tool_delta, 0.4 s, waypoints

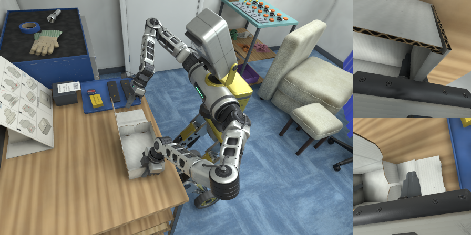R -168 791 792, -41 81 -42, -37 28 89, 0. L -55 881 465, -36 93 -11, 33 1 -94, 9. Base. Camera 902, 8 73 68, 99 -10 0

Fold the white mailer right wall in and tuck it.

R500584520512482509500 L495502501506500495491 B500500500
